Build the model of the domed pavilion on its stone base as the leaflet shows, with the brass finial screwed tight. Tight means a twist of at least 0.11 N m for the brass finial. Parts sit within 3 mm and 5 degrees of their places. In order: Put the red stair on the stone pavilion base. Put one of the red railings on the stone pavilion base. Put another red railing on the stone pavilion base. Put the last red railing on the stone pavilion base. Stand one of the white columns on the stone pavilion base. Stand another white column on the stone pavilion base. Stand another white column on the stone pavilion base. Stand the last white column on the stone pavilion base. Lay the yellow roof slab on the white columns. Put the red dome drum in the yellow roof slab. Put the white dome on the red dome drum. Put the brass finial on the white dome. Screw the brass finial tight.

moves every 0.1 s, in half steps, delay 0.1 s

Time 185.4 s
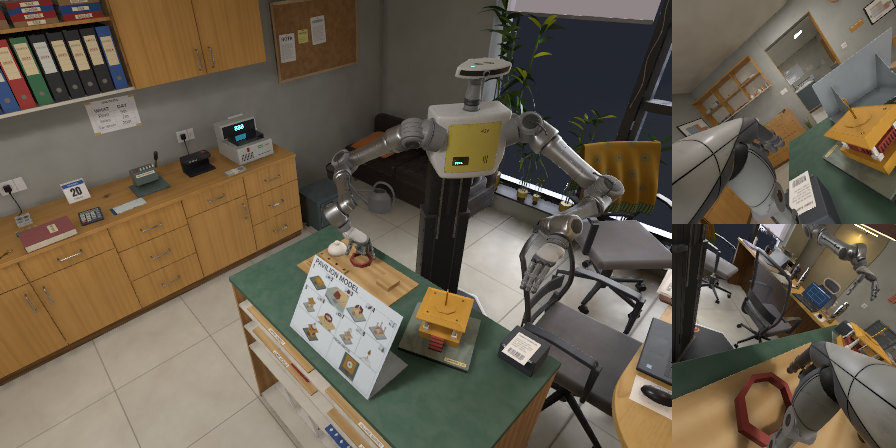C533 R514779610500600500593500462074t509490633i516612634m507547580r489543571e502709700 L651733505471591470562542566104t509510633i525388635m506387635r489387631e748701594

R500522502
R502516502
hold
hold
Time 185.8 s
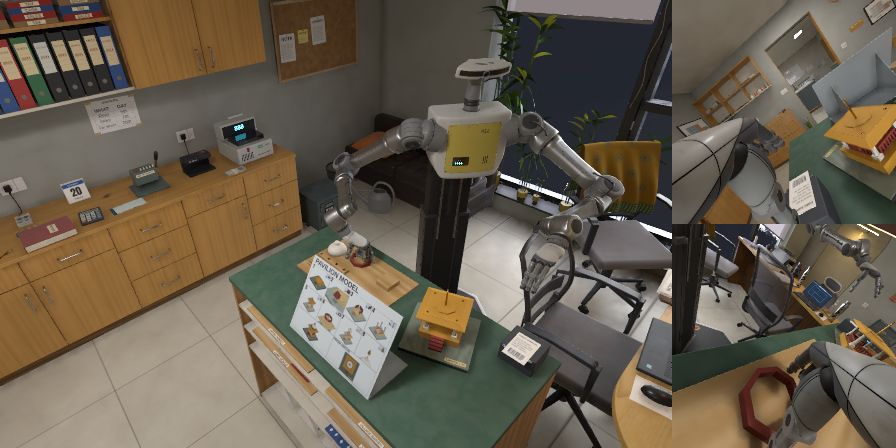C533 R514784609500600500593500462074t509490633i516612634m507547580r489543571e503712699 L651733505471591470562542566104t509510633i525388635m506387635r489387631e748701594

hold
Rt500503501i500497501
Rt501505501i500495502
hold
Rt501504500i500495500
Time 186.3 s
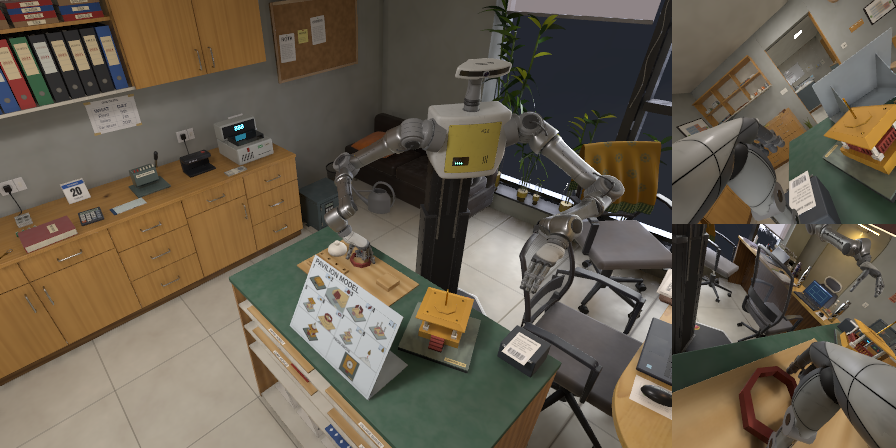C533 R514784609500600500593500462070t509492634i516610635m507547580r489543571e503712699 L651733505471591470562542566104t509510633i525388635m506387635r489387631e748701594

Rt501503500i500495500
Rt501504500
Rt500502500
Rt500509502i500491502m500500498r500501498
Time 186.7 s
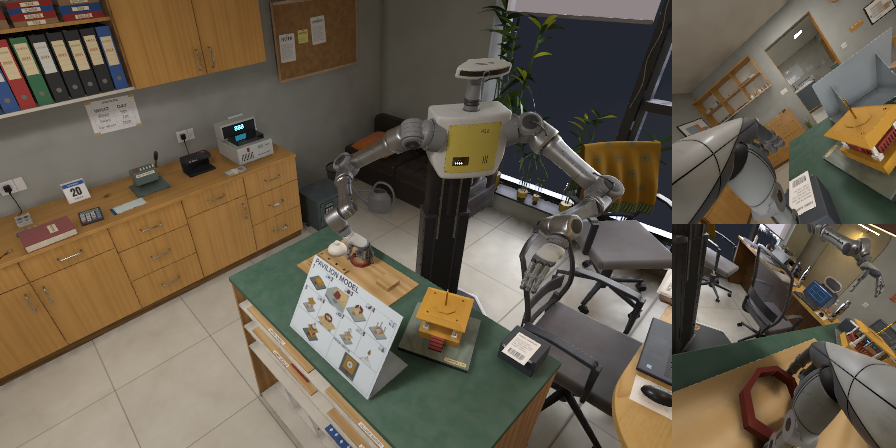C533 R514784609500600500593500462063t510496634i516605635m507547580r489543571e503712699 L651733505471591470562542566104t509510633i525388635m506387635r489387631e748701594

Rt500515502i500484502m500500496r500500497
Rt500518502i500482502r500500497
Rt500518501m500500497r500500497
Rt500518501m500500497r500500497
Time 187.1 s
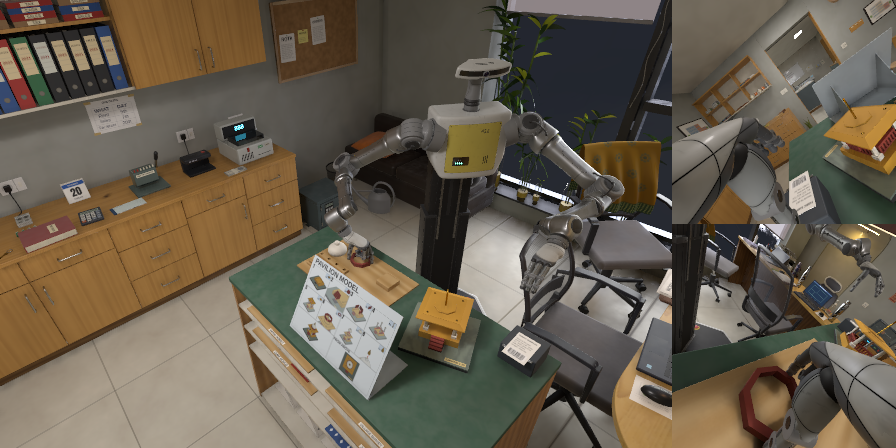C533 R514784609500600500593500462061t510498634i516603636m507547576r489543569e503712699 L651733505471591470562542566104t509510633i525388635m506387635r489387631e748701594

Rt500517501m500500497r500500497
Rt500517501m500500497r500500497
Rt500517501m500500497r500501497
R502492502t500517501m500500497r500501497
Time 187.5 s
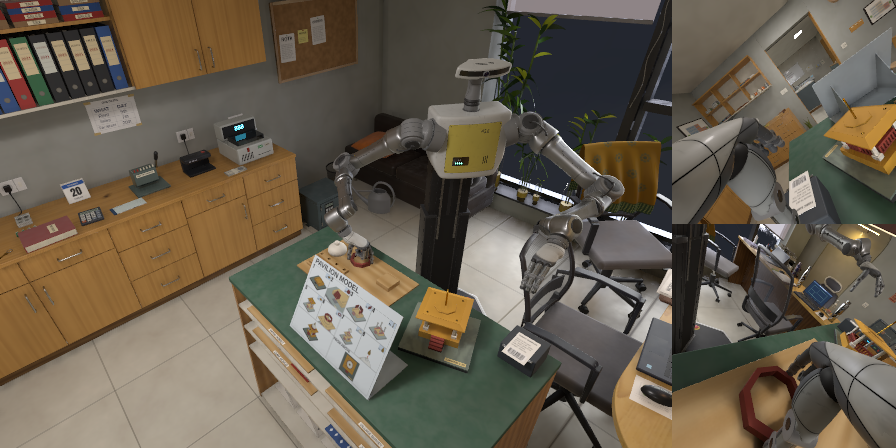C533 R514784609500600500593500462061t510498634i516603636m507547573r489544565e503712699 L651733505471591470562542566104t509510633i525388635m506387635r489387631e748701594

R502478502t500517501m500500497r500501497
R502460502t500517501m500501497
R504440498t499517501r500501498
R508426492t499517502i501483502m500501499r499502499
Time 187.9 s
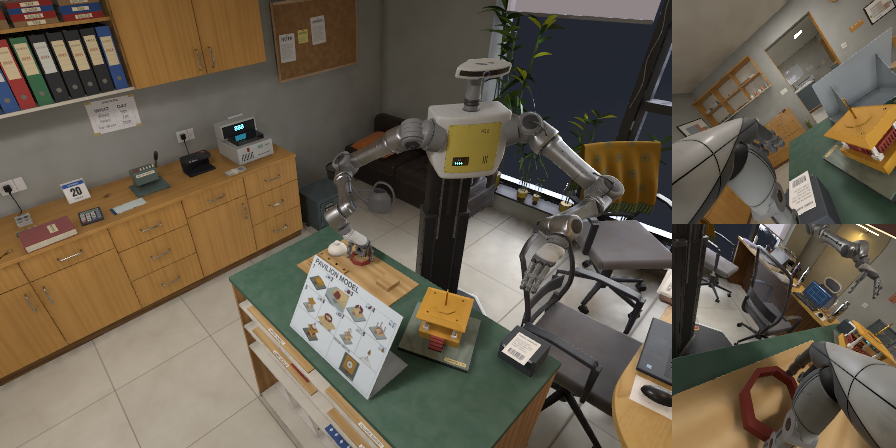C533 R514780609500600500593500462061t510498634i516603636m507547569r489545561e502710699 L651733505471591470562542566104t509510633i525388635m506387635r489387631e748701594

R515416483t499517502m500501499
R523418473t499517501
R530422461500502500500t499518501
R538430448498502500500t499518501
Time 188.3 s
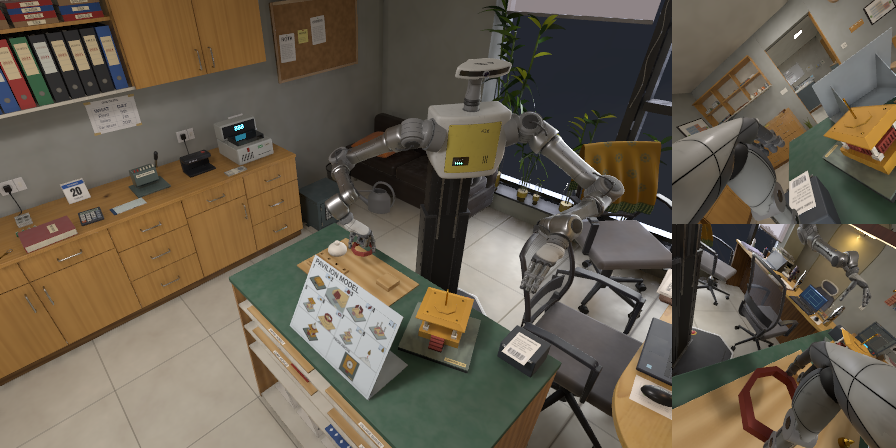C533 R517764606499600500593501462062t510498634i517603636m507548568r489547560e498704698 L651733505471591470562542566104t509510633i525388635m506387635r489387631e748701594

R545436438496502500500t499517501
R551446432496500500500t499517501i500483501e481512429
R555452427494500502500t499517501
R554458423494502500500t499517501
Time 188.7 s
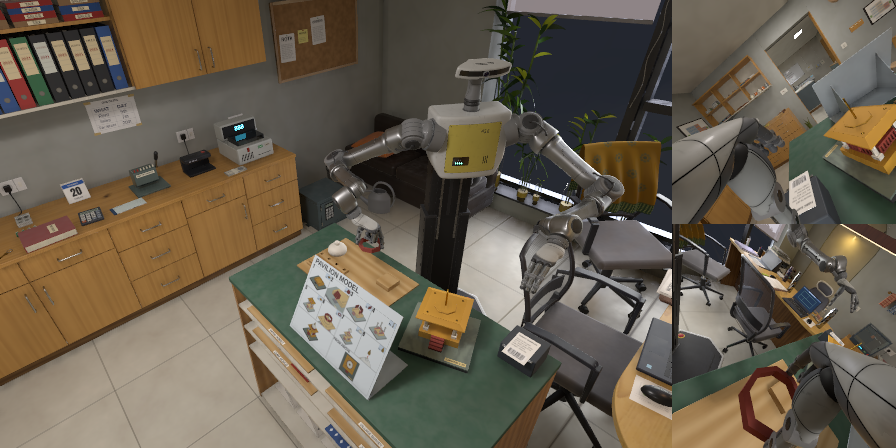C533 R525752593498600498592501461062t510498634i517603636m507549567r488547560e493704687 L651733505471591470562542566104t509510633i525388635m506387635r489387631e748701594

R556462421494502500500t499518501i500484501
R558464419494502500500t499518501
R560464419492502500500t499518501
R560466417490502498500t499518502e510526403
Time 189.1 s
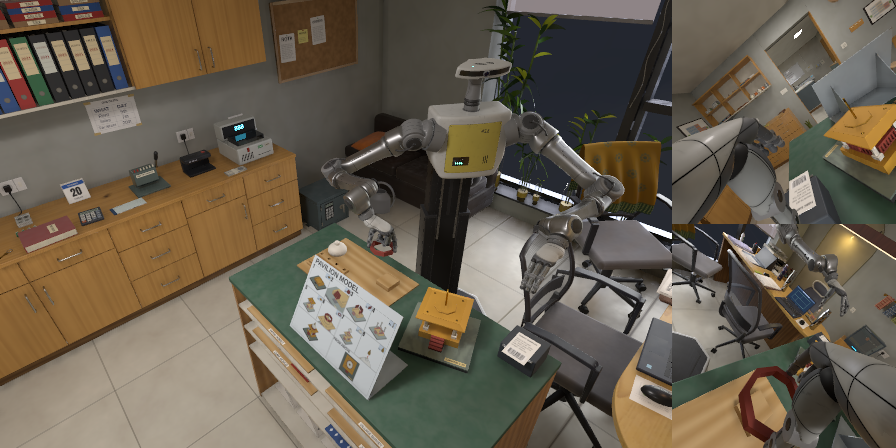C533 R536744576497600495592501460062t510498634i517602636m507549567r488547560e490706669 L651733505471591470562542566104t509510633i525388635m506387635r489387631e748701594

R560468417488502499500t499517502
R562470417486502499500t499518502
R562472415484502499500t499518501
R562474415486502499500t499518501
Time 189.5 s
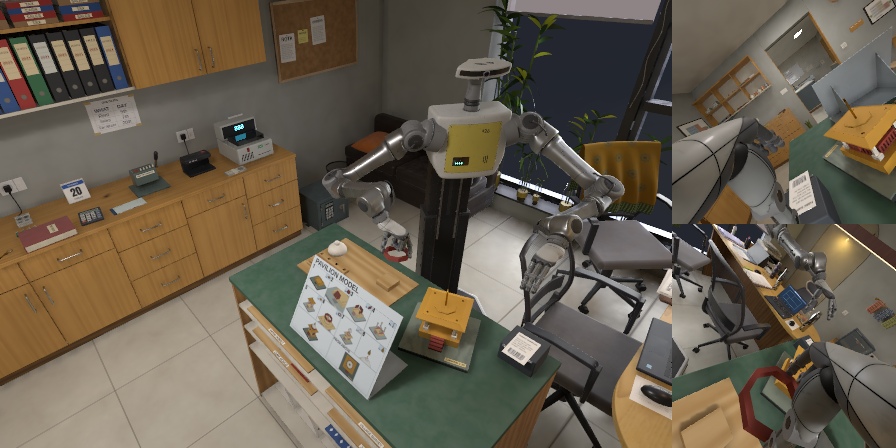C533 R548738558497599489591498459062t510498634i517602636m507549567r488547560e492710649 L651733505471591470562542566104t509510633i525388635m506387635r489387631e748701594

R562476413488502499500t499518501e541526400
R564476413t499517501e547524396
R566478411498502496500t499517501
R564480409506502496500t499517501
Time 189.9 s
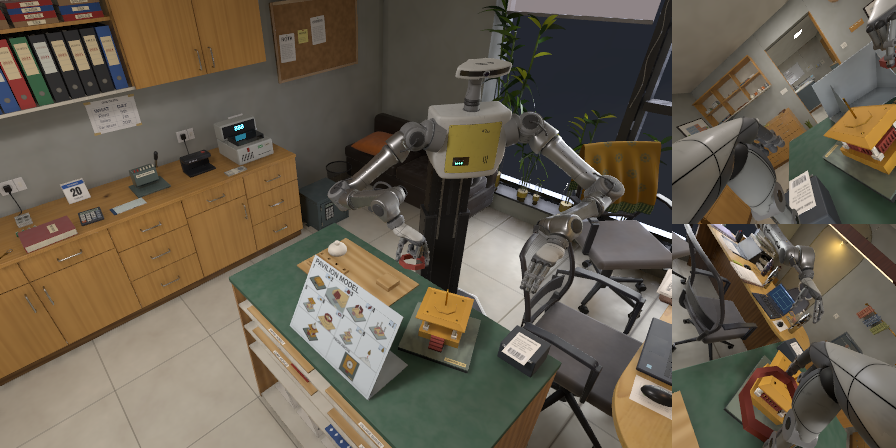C533 R560733540497598482591495458062t510498634i517603636m507549567r488547560e499714629 L651733505471591470562542566104t509510633i525388635m506387635r489387631e748701594

R564482409512502497500t499518501
R562484411516502497500t499518501
R558486417516502497500t499517501
R551490428514502499500t499517501
